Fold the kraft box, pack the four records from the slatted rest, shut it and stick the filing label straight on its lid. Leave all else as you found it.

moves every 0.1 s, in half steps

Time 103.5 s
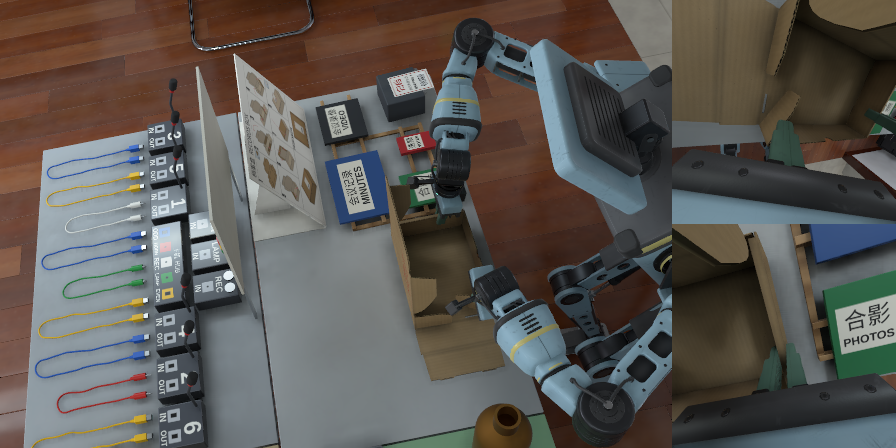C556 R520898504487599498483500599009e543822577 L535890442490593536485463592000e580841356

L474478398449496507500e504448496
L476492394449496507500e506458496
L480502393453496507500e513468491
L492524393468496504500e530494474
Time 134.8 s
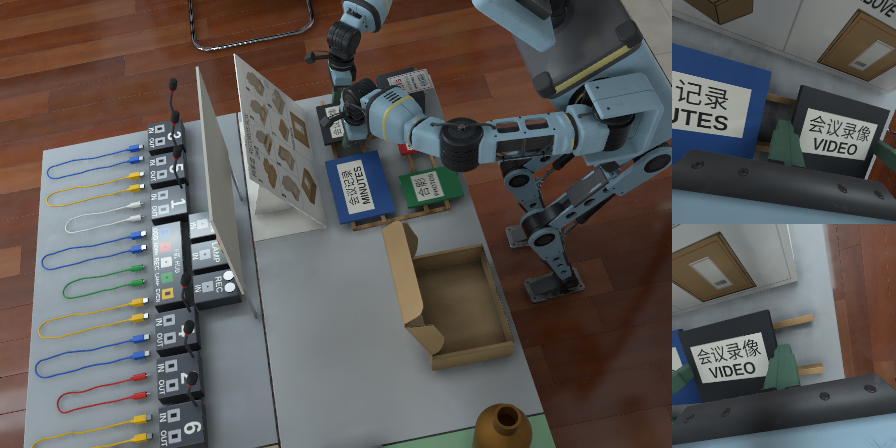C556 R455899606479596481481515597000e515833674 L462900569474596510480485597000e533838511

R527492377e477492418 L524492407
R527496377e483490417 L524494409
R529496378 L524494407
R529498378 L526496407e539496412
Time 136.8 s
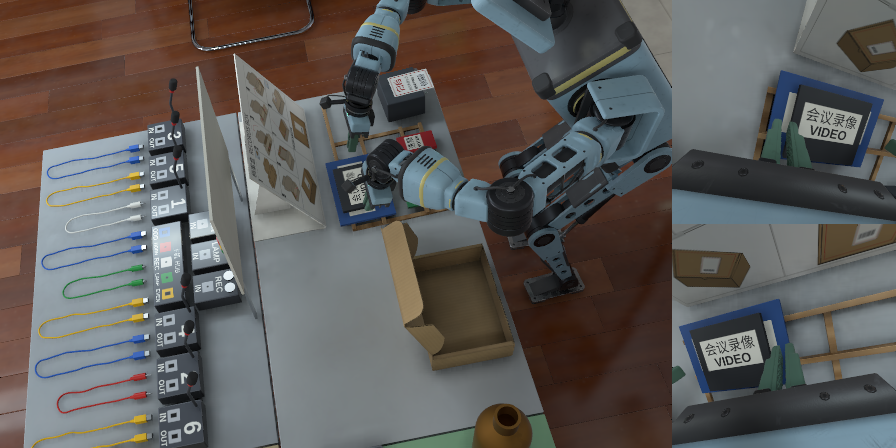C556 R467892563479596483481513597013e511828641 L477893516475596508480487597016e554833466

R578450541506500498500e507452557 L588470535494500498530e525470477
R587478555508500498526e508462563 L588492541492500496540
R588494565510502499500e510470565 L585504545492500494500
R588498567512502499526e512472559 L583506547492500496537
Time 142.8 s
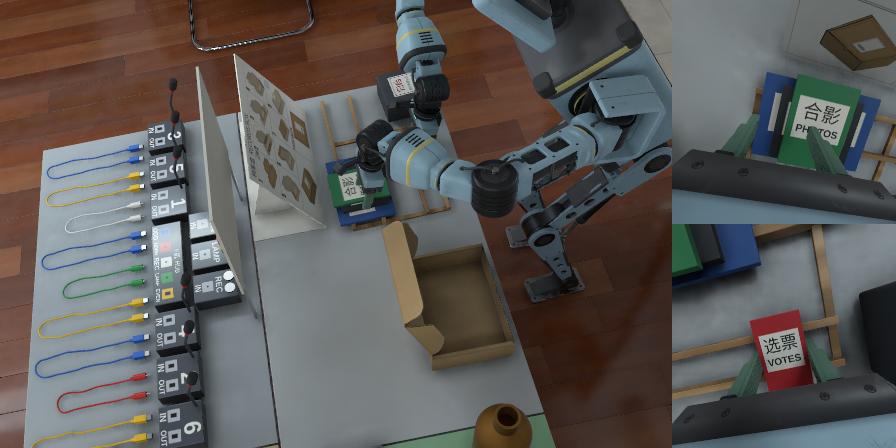C556 R509907571480598497481499598057e511826644 L473892519479598497481498598060e546831477

R500500500 L523490393502500502500e552498429
L520490399502500502483e554498437
L517492415502500502500e547496451
L512494437
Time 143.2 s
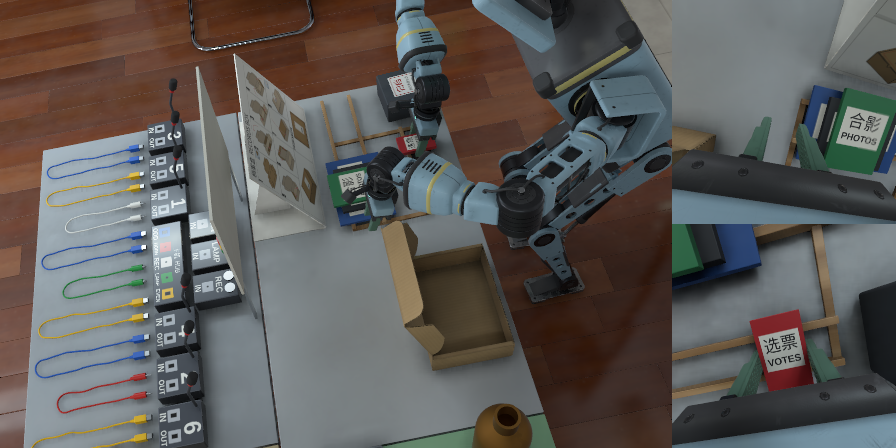C556 R509907571480598497481499598057e511826644 L477890498477597499481497598036e557830463

L508500466500500500500
L503500490
hold
hold
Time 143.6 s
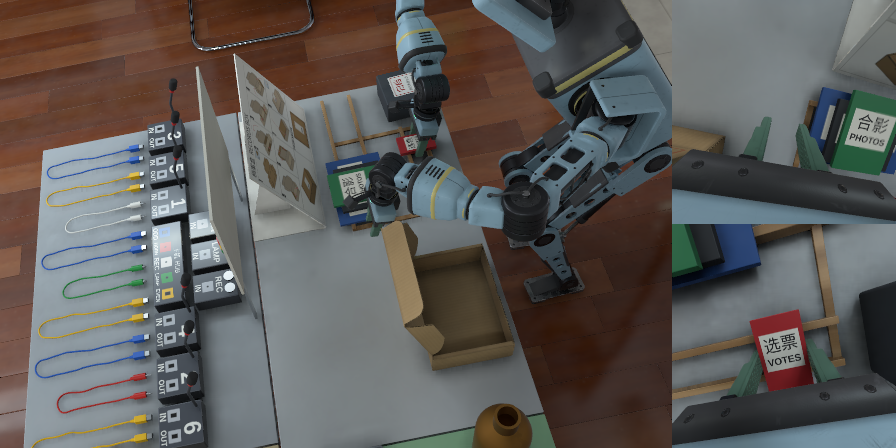C556 R509907571480598497481499598057e511826644 L477890496477597499481496598036e559830461

R500480500
R498458498
R483446485
R466446470
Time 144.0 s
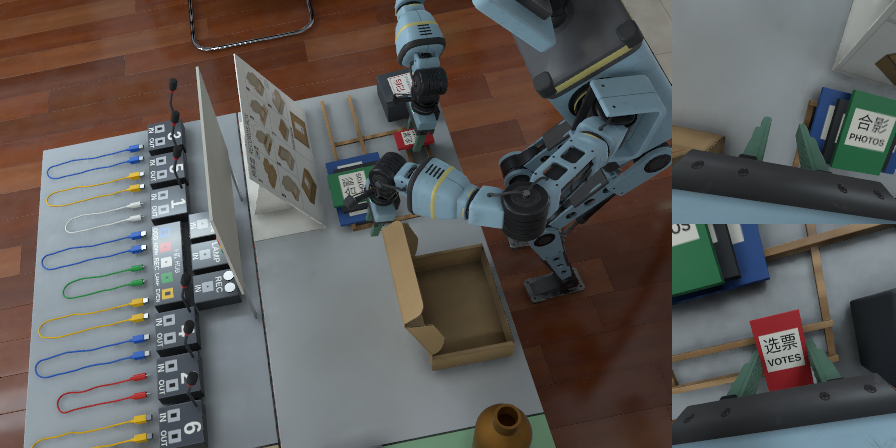C556 R507898569480598497481499598057e512822645 L477890496477597499481497598036e559830461

R447464453
R435488442e503506448
R430500440e504516438
R428498438e506522438
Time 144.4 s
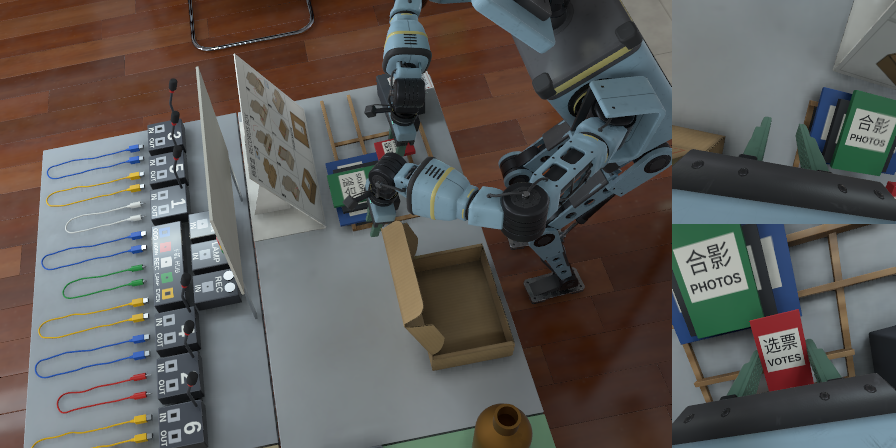C556 R492895557480598497481499598057e512823634 L477890496477597499481497598036e559831461

R428498438e510522432
R430502440e514528427
R431512446e518534427
R435522454498500502500e522536431
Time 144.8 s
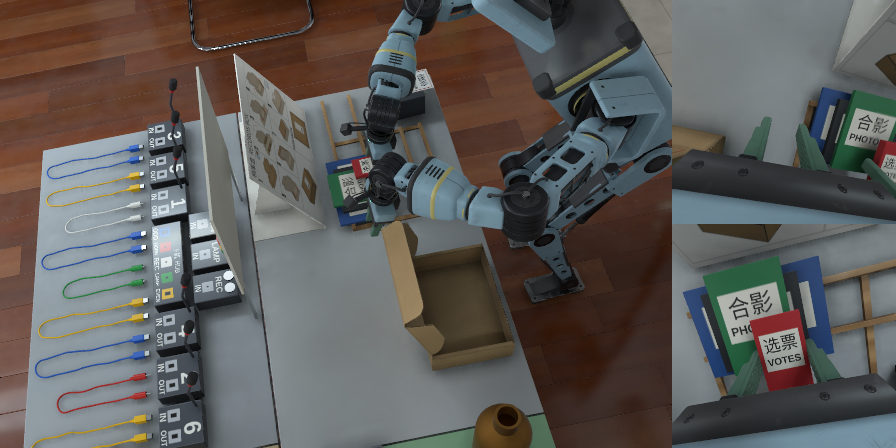C556 R477896545480598497481499598057e515830619 L477890496477597499481497598036e559831461

R450526471
R467526486
R482518497 L500500500
hold
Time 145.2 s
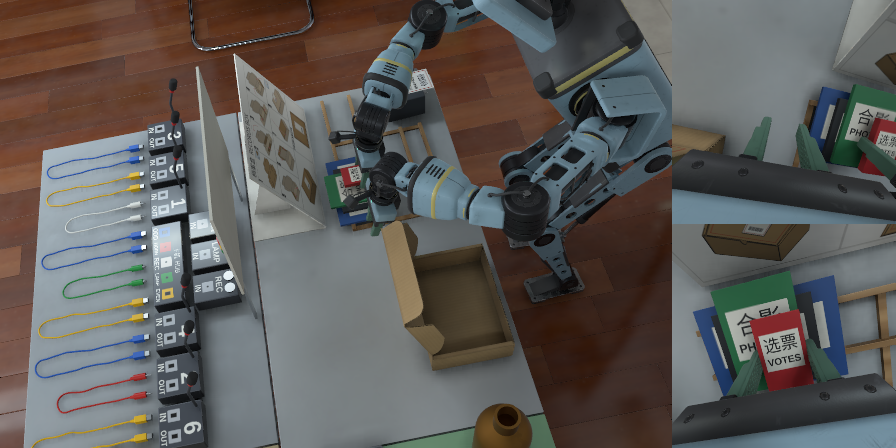C556 R471899542480598496481500598057e518835611 L478890496477597499481497598036e559831461

hold
R498502500500500500500
hold
hold
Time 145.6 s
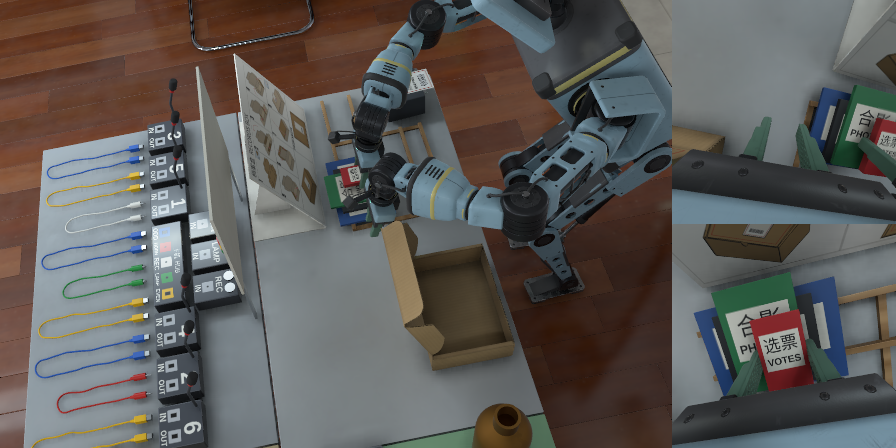C556 R471898541480598496481501598057e518834611 L477890496477597499481497598036e559831461

hold
R500500500
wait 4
R500500500500500500515
hold
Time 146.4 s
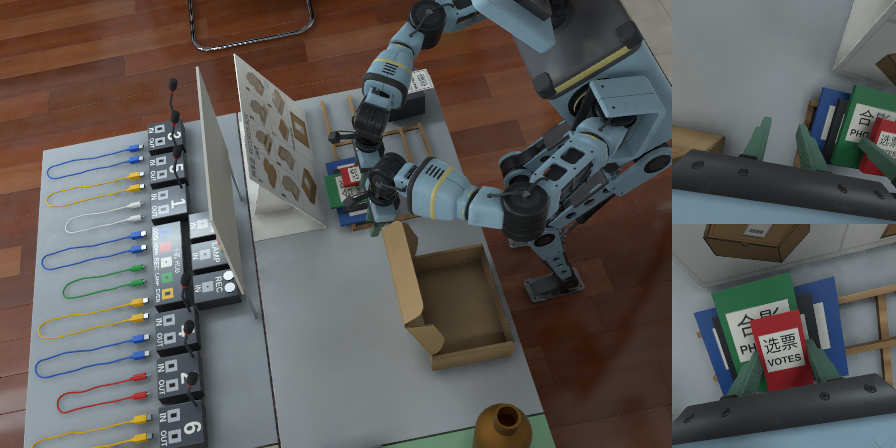C556 R471898541480598496481500598059e518835611 L477890496477597499481497598036e559831461

hold
hold
R500500500500500500504
R500502502502500500500
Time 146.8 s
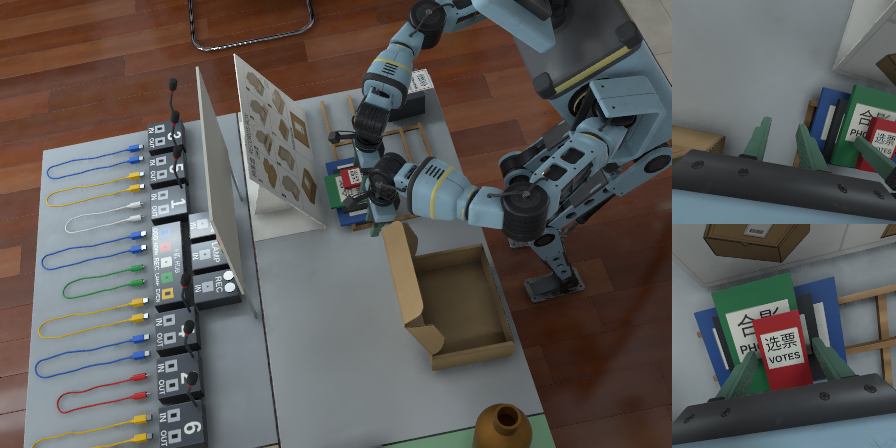C556 R471898541480598496481500598076e518835611 L477890496477597499481497598036e559831461

R500486504
R500450506
R499430524500500500494
R496438562
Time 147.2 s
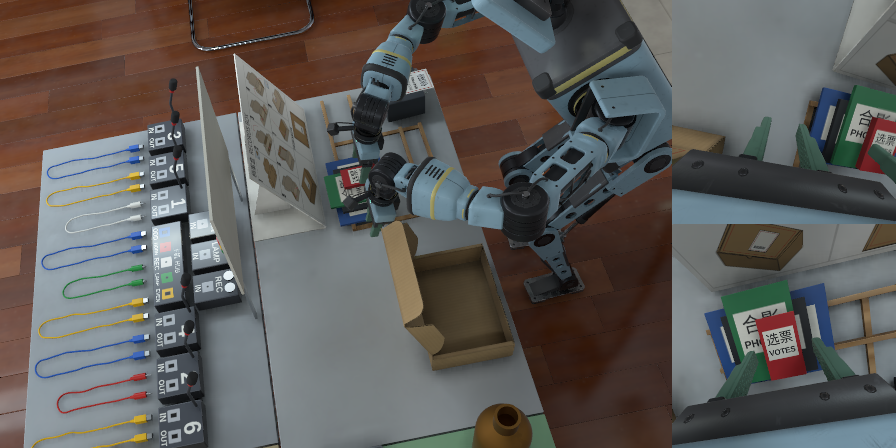C556 R471890544480598496481500598071e517830614 L477890496477597499481496598036e559831461

R492456596500500502493 L506484502
R491472612e477462619 L519454509
R493482616500502500494e487466617 L524438530
R495486618e495476616 L514450565
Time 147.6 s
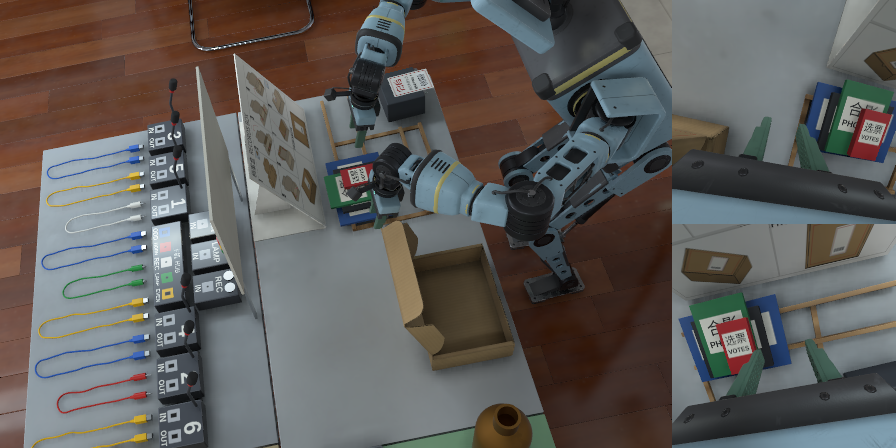C556 R469882566478598496481500598058e512821638 L481882498477597499481496598036e561827460

R493486618500502500494e501484612 L500470596498500500500
R491488618e509492611 L493488610
R491486618500500500494e516492605 L489492612498502500500
R495488616e522494600 L491496612
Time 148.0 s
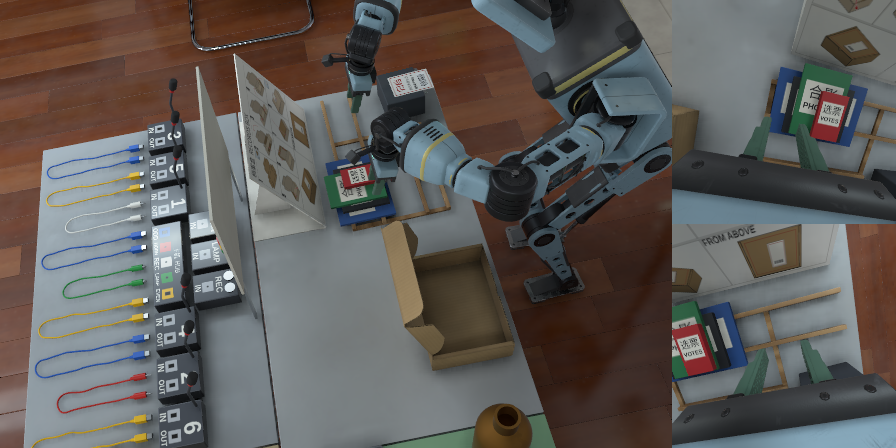C556 R468879592478597496482500598046e514819663 L480878521477597498481498598036e551823471

R493484616502502502494e528496596 L489494614498502500500
R493486616e533500590 L489496612
R494486606500500500496e535502582 L489496612
R495488584e530500562 L489496612498500500500
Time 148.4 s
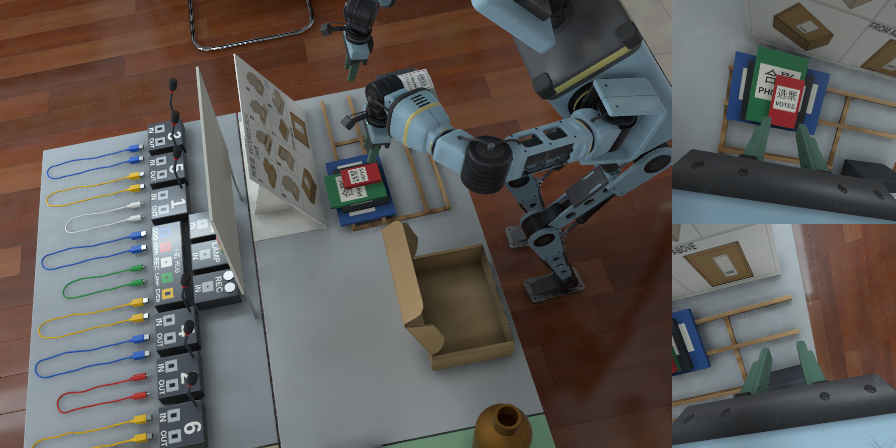C556 R466876617476597496482499598036e521819683 L477877546477597497482499598036e541821489

R497492556500502500500 L492496602
R498498526 L493498582500502500500
L495498554
L497498524
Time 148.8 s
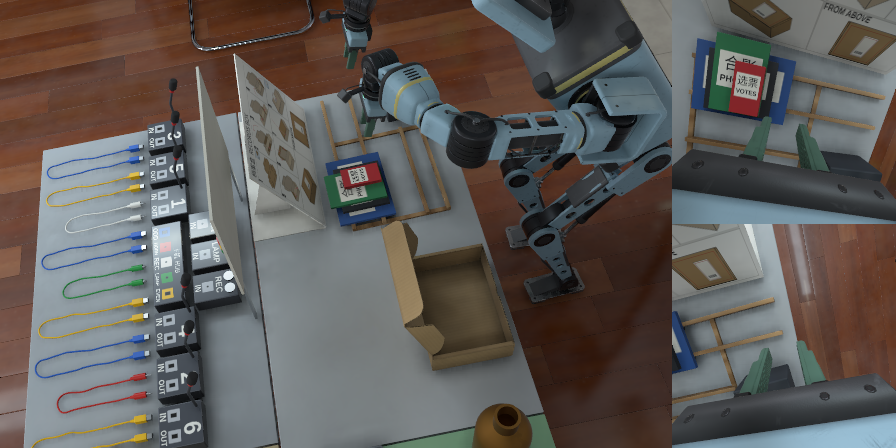C556 R466875624476597496483500599036e524819688 L476876564478597496483500598036e536821504

hold
hold
hold
B500502500
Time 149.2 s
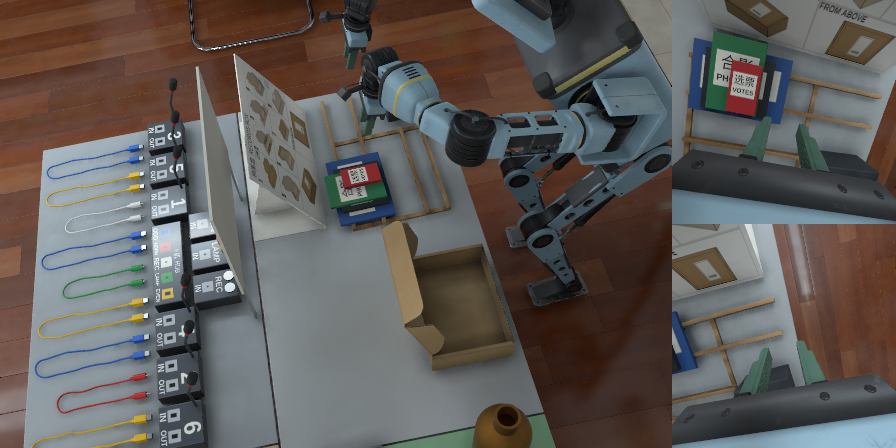C556 R466875624476597497483499599036e524819688 L476876565477597496483500598036e535821505

B500506500
B500510500
B500514500
B500519500
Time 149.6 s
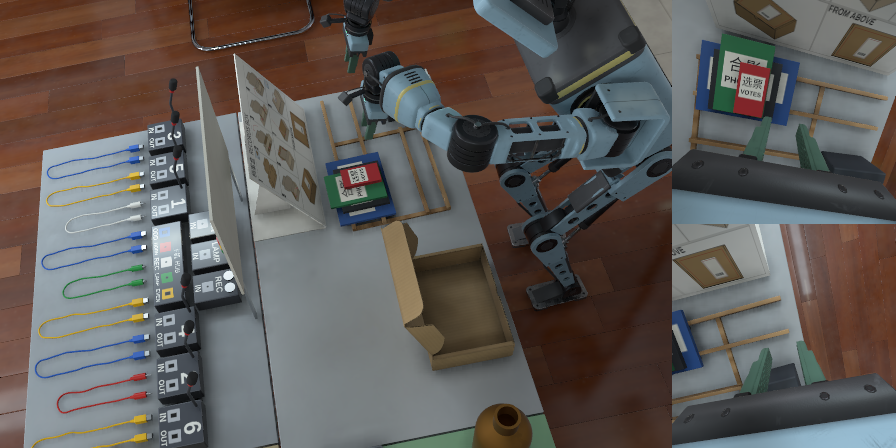C556 R467875619476597496483500599036e525819684 L477876560477597496483500598036e536821501

B500523500
B500526500
B500529500
B499531500
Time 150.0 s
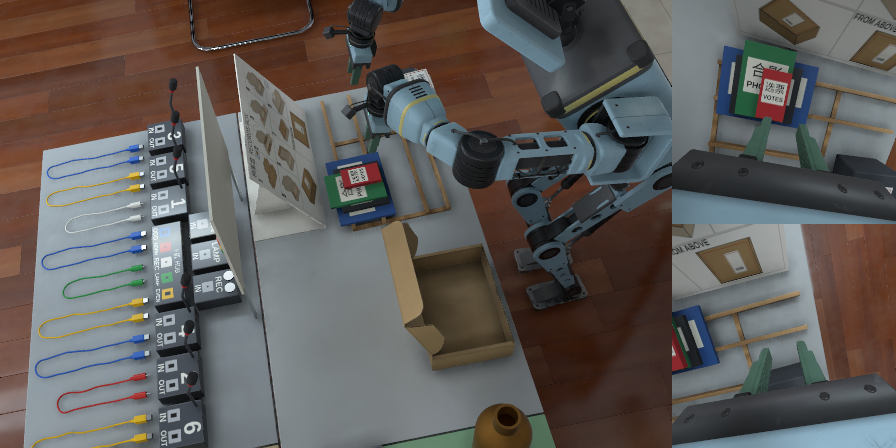C556 R469875608476597497483499599036e526819673 L479876548477597496483500598036e538821490

B499533500
B500535500
B500537500
B500538500
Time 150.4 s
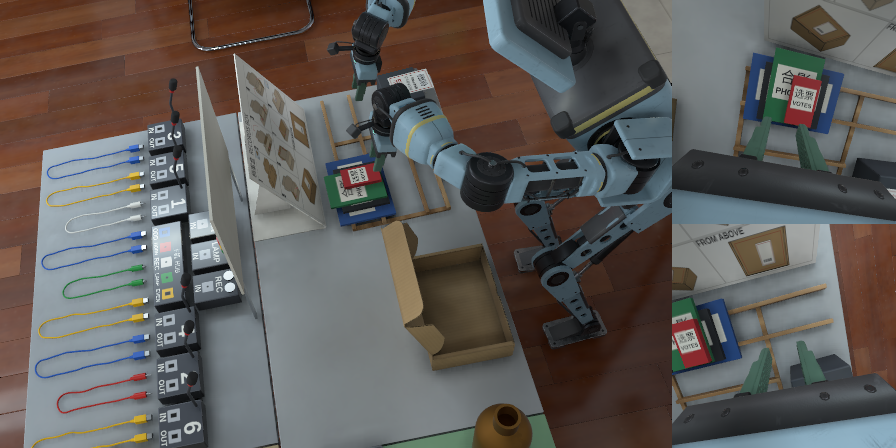C556 R472875592476597497483499599036e529819658 L482876533477597496483500598036e541821475

B500537500
B500537500
B499536500
B499535500
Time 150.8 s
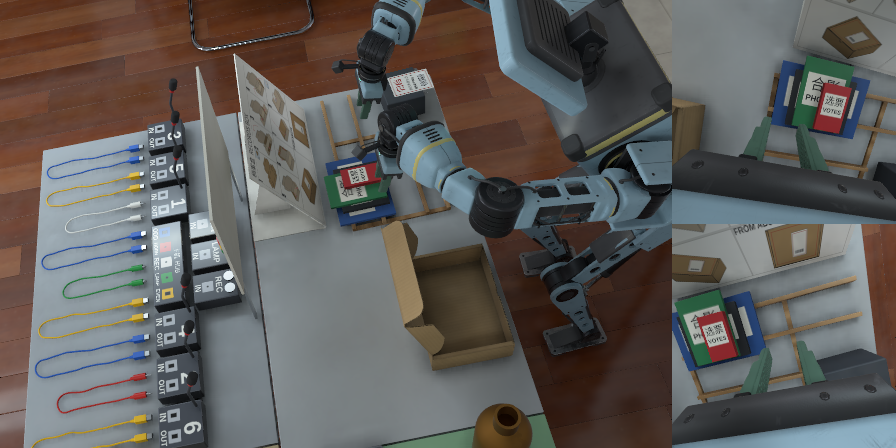C556 R475875576476597497483499599036e532819642 L485876517477597496483499598036e544821459

B500533500
B500531500
B500528500
B500525500
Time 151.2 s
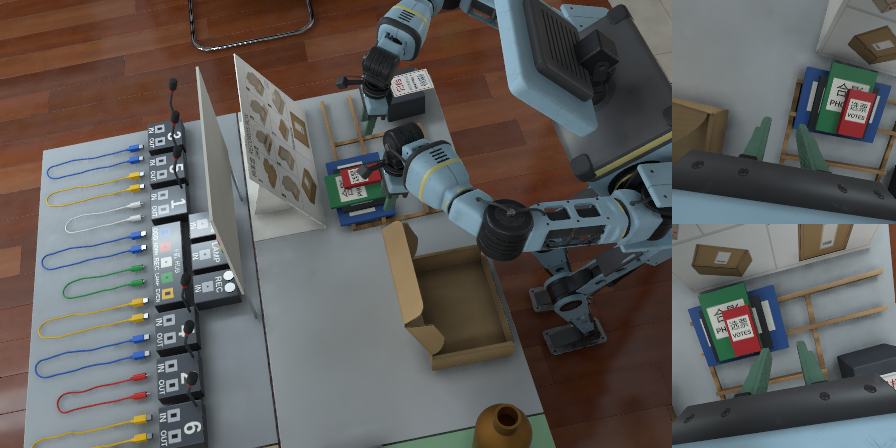C556 R477875563476597497483499599036e535819629 L487876504477597497483499598036e546821445

B500521501
B500517501
B500513500
B500509499
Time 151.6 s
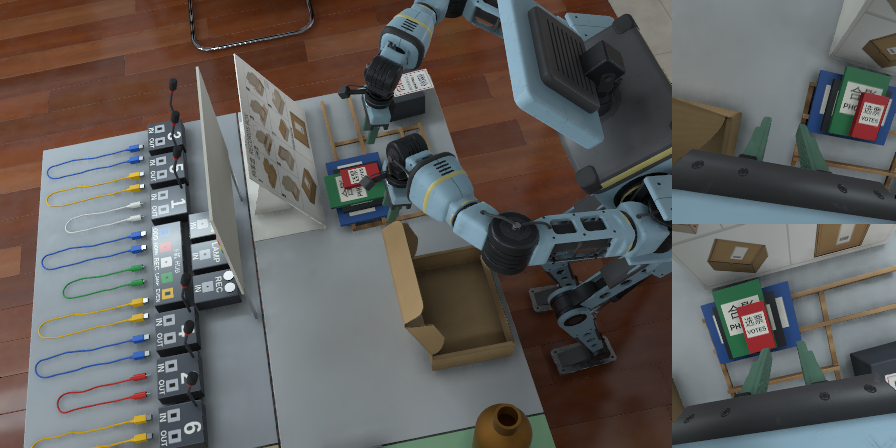C556 R478875556476597497483499599036e536819621 L488876496477597497483499598036e548821437

B499505500
hold
hold
hold
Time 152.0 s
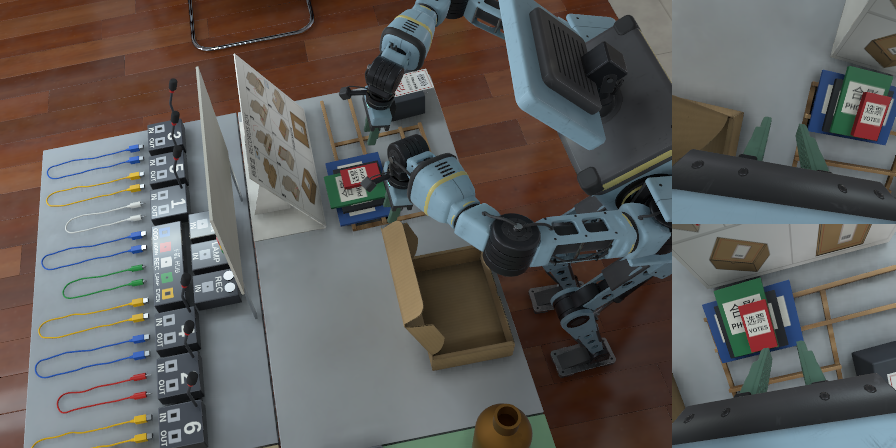C556 R479875556476597497483499599036e536819620 L489876496477597496482500598036e548821436

hold
hold
hold
hold
R481512519 L484514507502500500500
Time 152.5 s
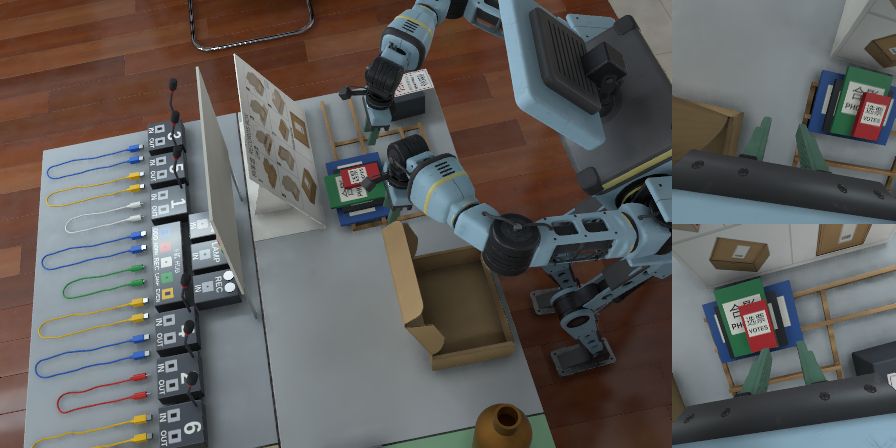C556 R478875556476597497483499599036e536819620 L488876496477597497482499598036e548821436

R462522540498498500500 L467528516502498500500
R449530553496498500500 L457538523504498500500
R444536557496498500500 L455544523504498500500
R449546553496498500500 L463552516
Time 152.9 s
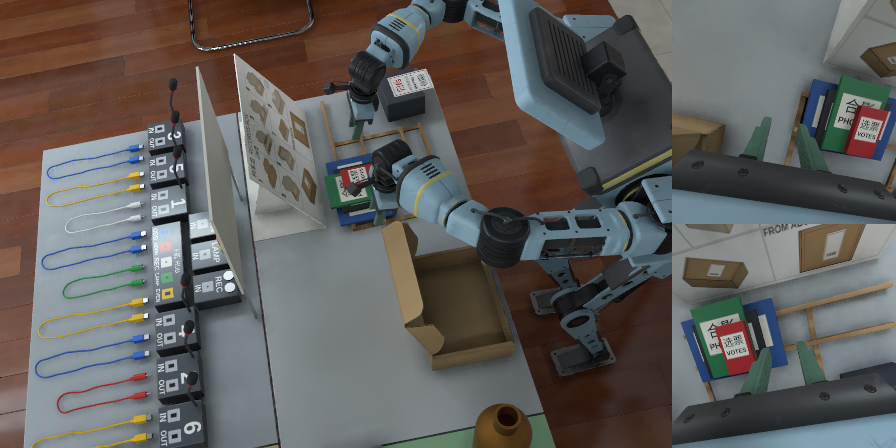C556 R467883567477597494482502598036e537824622 L479885501477597499481497598036e546828444

R457556543496498500500e496526502 L475558513502498502500
R476558525 L488552507
R494550508 L496540502
R500530500 L500522498
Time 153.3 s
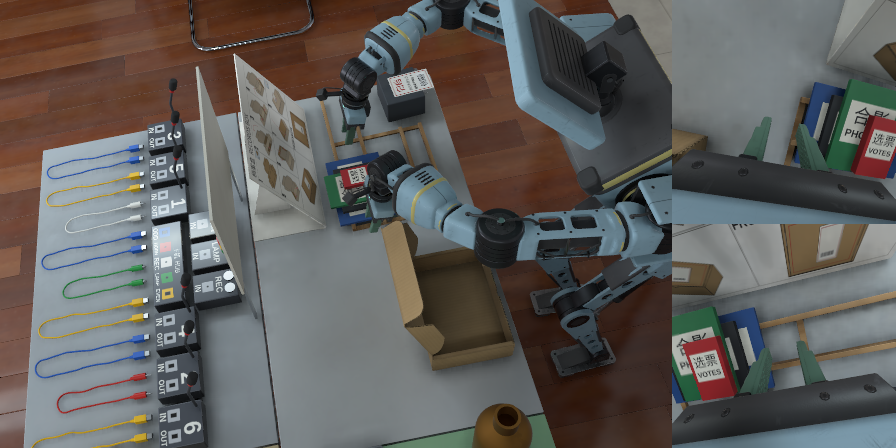C556 R463894572477597493481503598036e536830622 L477895502477597499480496598036e545834448

hold
L500500500
hold
R500502500 L500504500
R500516498 L500516504
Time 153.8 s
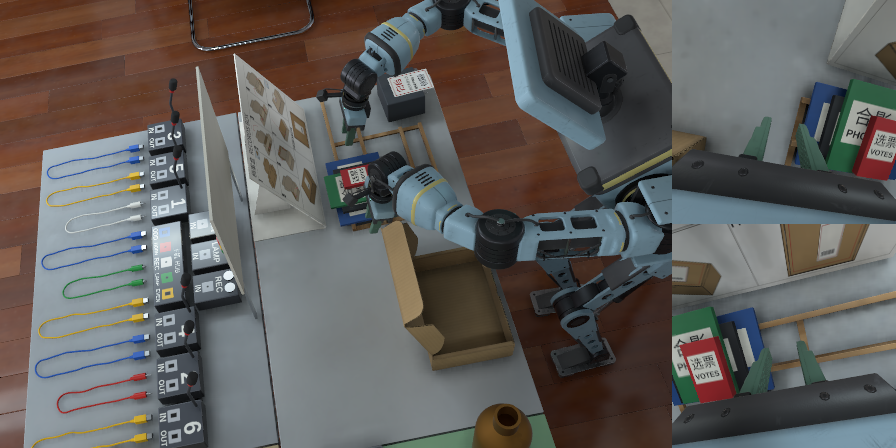C556 R462895572477597493481503598036e536830622 L477896502477597499480496598036e545835448

R500532498 L500530506
R500542498 L500542508
R500546498 L500546506e497518512
R500540498 L500540504
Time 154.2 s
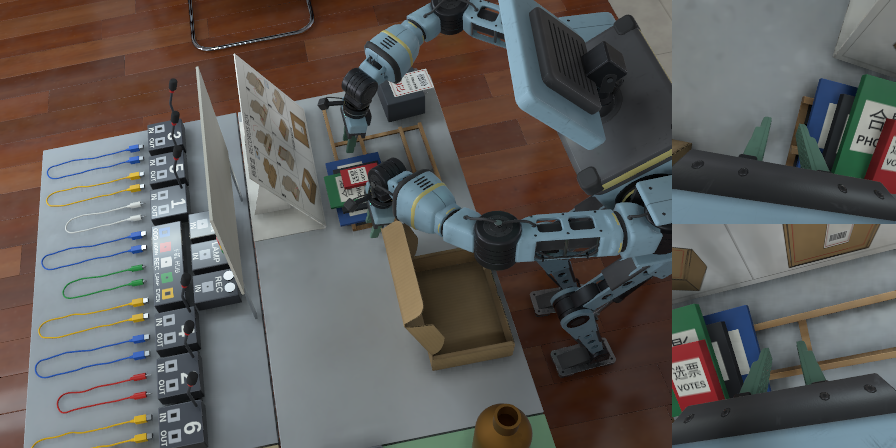C556 R462903571477597493481503598036e535834621 L477904503477597499480496598036e545839450

R502528498 L500528502
R503514490e494498492 L497516510
R505506480 L497506522
R503500476 L496502526
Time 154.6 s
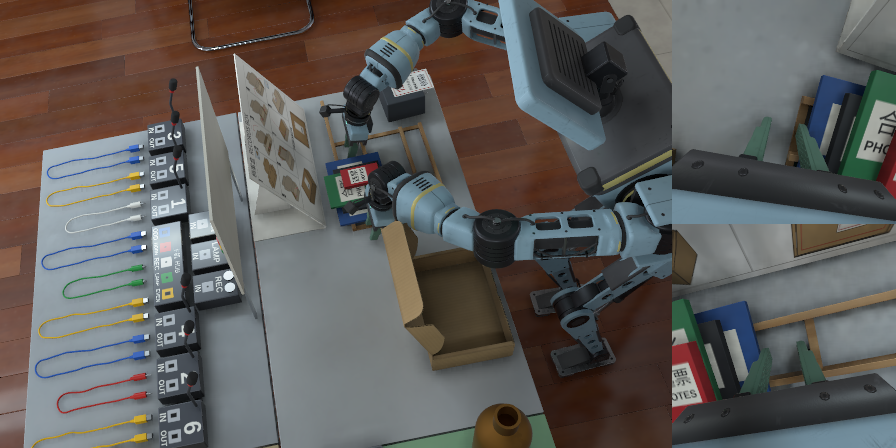C556 R463907569477597493481503598035e534835620 L476908505476597499480496598035e545841453

R503500478 L497502524
R503500476
hold
L501504522
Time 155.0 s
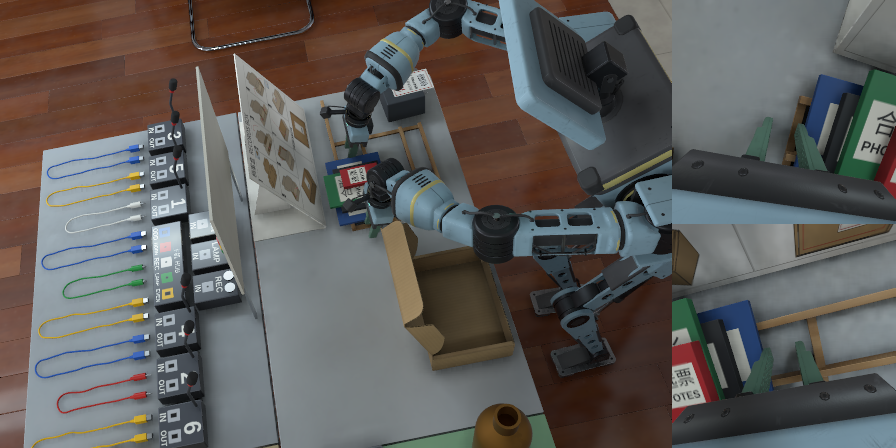C556 R463907569477597495482501598032e534835619 L476907506477597497479498598032e545842455

hold
hold
R503484478 L501486520
R507464478 L503466520
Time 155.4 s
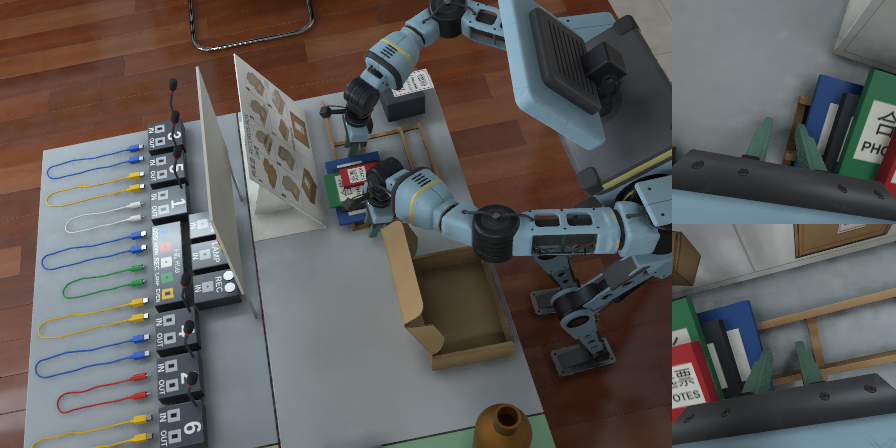C556 R463905569477597495482501598032e534834619 L476906506477597497479499598033e545841456

R522436473 L517436517
R544422469 L539422512
R570434464496498500500e522464527 L566432508e506446440
R590460461e526470532 L586458503
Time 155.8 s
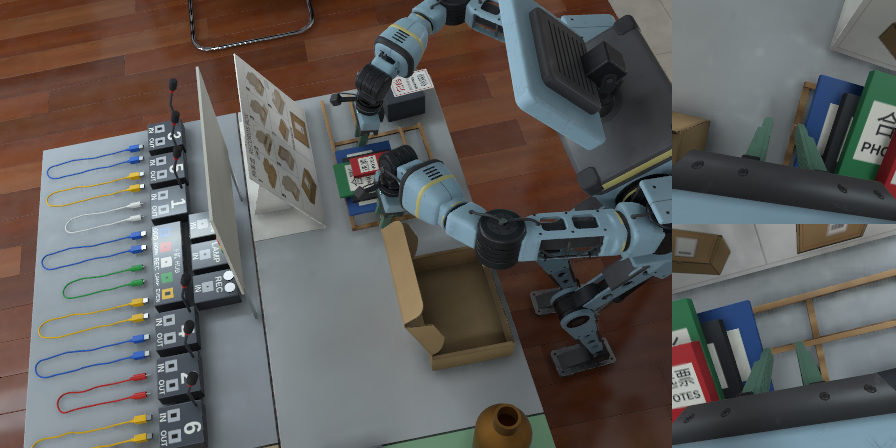C556 R474892567476597496483500599032e537828624 L486893503477597496479499598032e545832446

R603474458 L596472500506504500500
R605478458494498498500 L600476500
R605478458 L598474500506504502500
R607478458494498500500e519486519 L598476500e519472447
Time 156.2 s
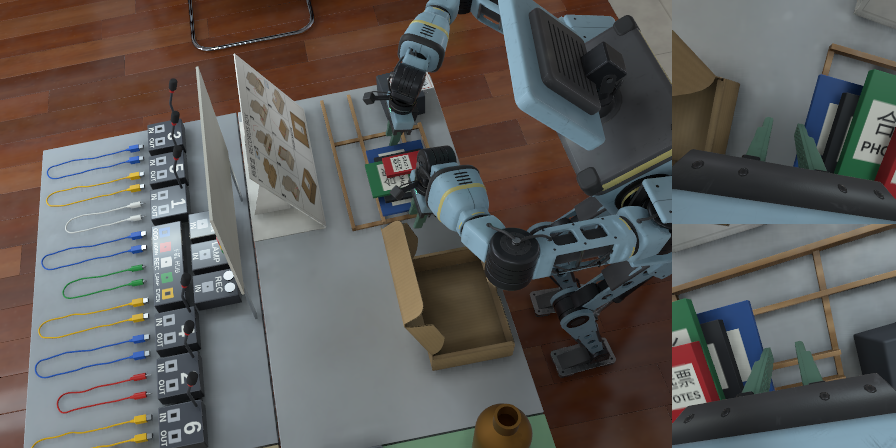C556 R495888562476597496484500599031e543825631 L507889499477597496480499598032e549827431

R605480456e513484511 L596476496506504500500e519472453
R601480450494498498500e504484500 L595480492e519480453
R588484433e485482477 L582482473508504500500e528484440
R573486412 L567484452
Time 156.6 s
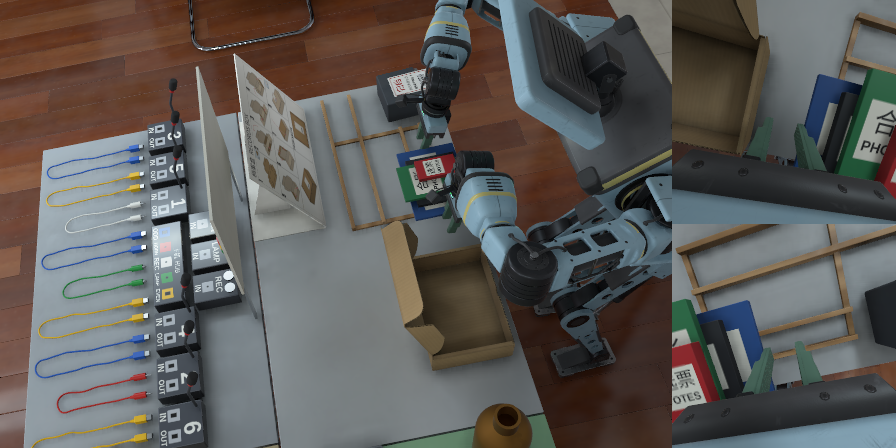C556 R514885553476597496485500599031e544822631 L526886491477597497481499598031e554821419

R553492393 L546490433
R535496384 L527494423
R525496379e448482397 L517496419
R523496379e456482393 L517496419
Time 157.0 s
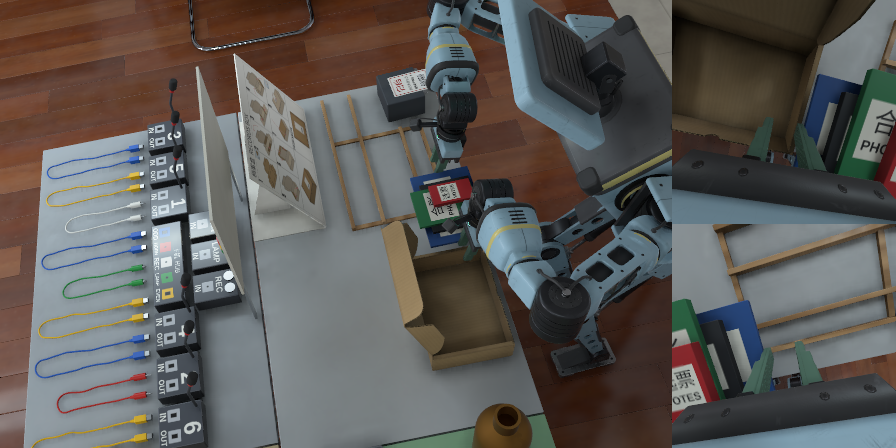C556 R520885533477597497484499599031e533818612 L532886470477597497481499598031e566822400

R523496379e464486394 L517496419506504502500
R523496377 L517496419
R523494377 L515494419e586512435
R523496377 L517496419e590512443
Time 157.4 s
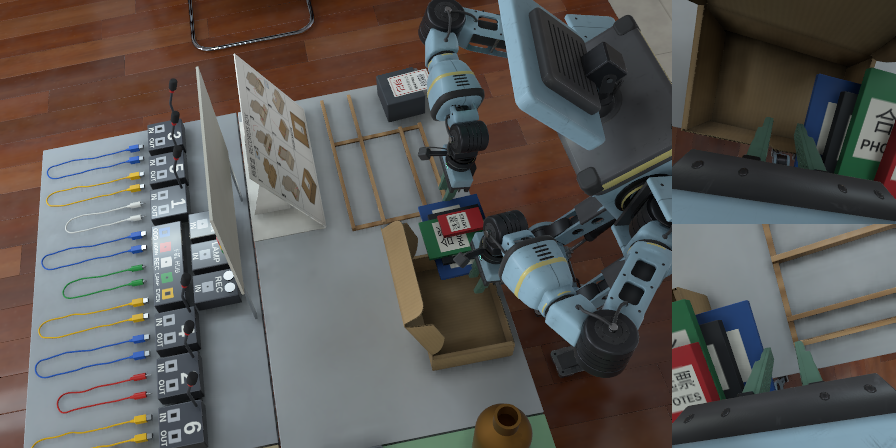C556 R524885511477597498485499599031e527816589 L536886448477597497481499598031e584825384

R523494377 L517496419e591516451
R525496377 L517498419e593522458
R525496377 L515496419e592520466
R525494381 L515496423
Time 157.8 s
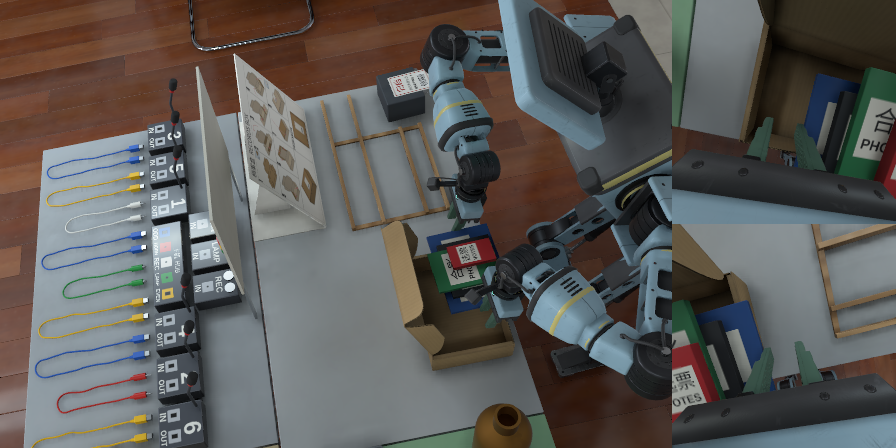C556 R528886489477597498484499599031e526816567 L540886426477597497481498598031e606830374

R522494399 L512496441
R519494421 L508498462
R513494449 L503498490
hold
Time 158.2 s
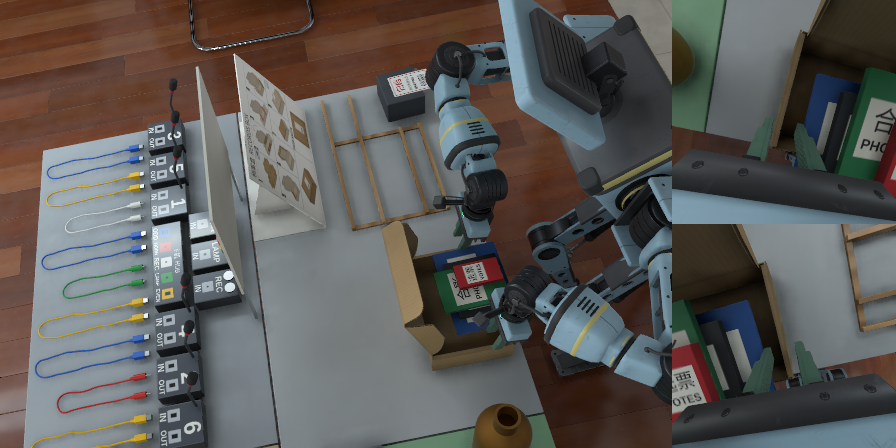C556 R530886479477597498484499599031e529818555 L542886416477597497481498598031e617833371

R507494478 L499496520
hold
hold
R493498476 L481498517506504500500
R478502473492498500500 L465504514
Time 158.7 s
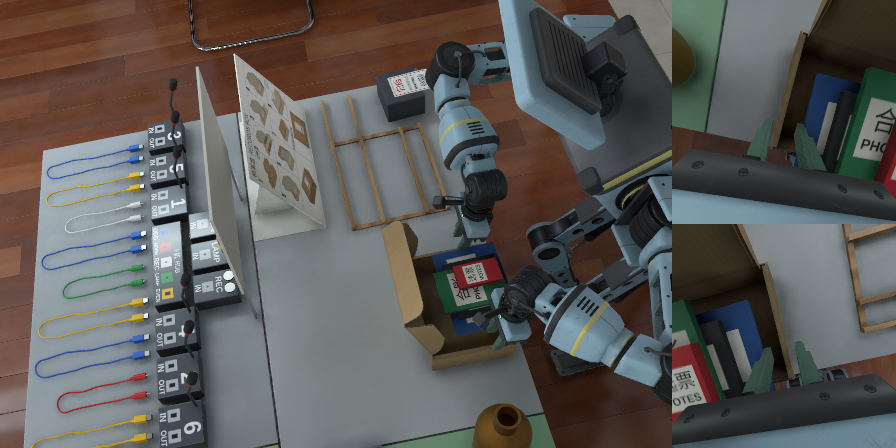C556 R529886478477597497484499599031e529818554 L541886415477597497481499598031e616833371

R466518470492500500500 L453522511
R466536470e499524486 L453538511
R482554473 L469554514
R497564476 L487566519
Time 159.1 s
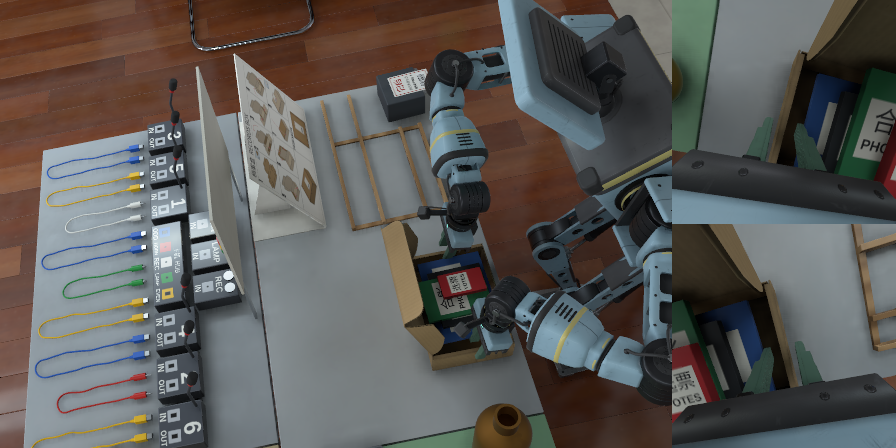C556 R521894477477597498485499599031e528824553 L532894413477597497481499598031e610834373

R507568478 L497572522e488514501
R509566481 L499568522e490512501
R509548481 L497548522
R509526481 L497528524
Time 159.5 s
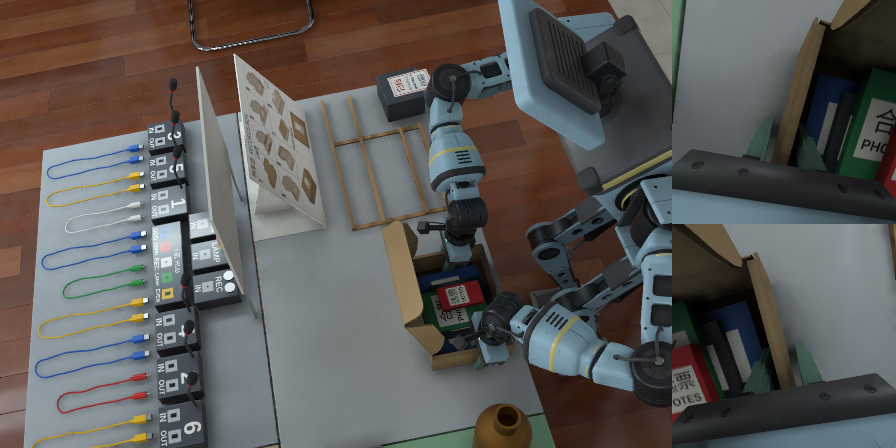C556 R520908477477597497485499599031e527832551 L532908413477597497482499598031e608837373

R507516480 L499514522
hold
hold
R507510488494498500500 L499508512
